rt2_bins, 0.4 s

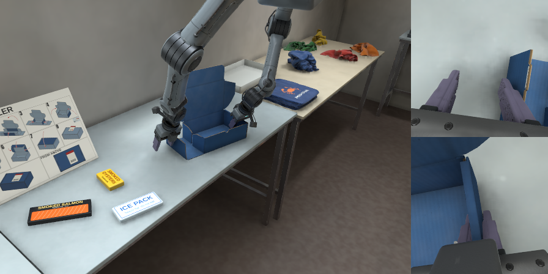R 211 -164 29, 44 -23 -87, -46 -89 0, 13. L 399 175 46, 36 -19 -91, -46 -89 0, 62. Base. Camera -240 1241 818, 34 -79 -51, -91 -42 5

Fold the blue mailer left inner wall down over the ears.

0 128 128 128 128 128 128 230 124 120 108 128 128 128 86 128 128 128
